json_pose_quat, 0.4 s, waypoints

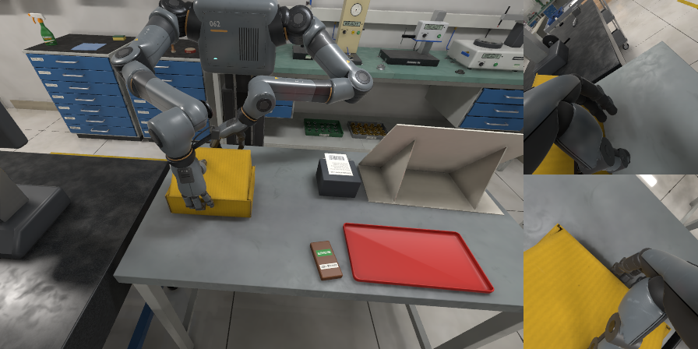R 589 -28 104, -69 -1 -72, 71 16 -68, 96, tips 17 -13 121, 29 109 122, 6 108 124, -18 107 121. L 403 10 93, -3 0 -100, -14 99 0, 50, tips 17 -13 123, 27 -79 125, 6 -80 125, -16 -80 121. Base. Camera 1075 154 584, -75 -3 -66, -7 100 3
{"right": {"position": [0.589, -0.028, 0.104], "rotation": [0.282, -0.599, -0.709, 0.243], "gripper": 0.096, "thumb": [0.017, -0.013, 0.121], "index": [0.029, 0.109, 0.122], "middle": [0.006, 0.108, 0.124], "ring": [-0.018, 0.107, 0.121]}, "left": {"position": [0.403, 0.010, 0.093], "rotation": [0.017, 0.071, -0.997, -0.001], "gripper": 0.050, "thumb": [0.017, -0.013, 0.123], "index": [0.027, -0.079, 0.125], "middle": [0.006, -0.080, 0.125], "ring": [-0.016, -0.080, 0.121]}, "base": [0.000, 0.000, 0.000]}

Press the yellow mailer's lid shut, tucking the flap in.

{"right": {"position": [0.587, -0.027, 0.103], "rotation": [0.284, -0.598, -0.708, 0.245], "gripper": 0.090, "thumb": [0.017, -0.013, 0.122], "index": [0.028, 0.102, 0.125], "middle": [0.006, 0.107, 0.125], "ring": [-0.018, 0.108, 0.121]}, "left": {"position": [0.429, 0.012, 0.091], "rotation": [-0.050, 0.075, -0.996, -0.008], "gripper": 0.051, "thumb": [0.017, -0.013, 0.124], "index": [0.026, -0.080, 0.125], "ring": [-0.016, -0.080, 0.122]}, "base": [0.000, 0.000, -0.001]}
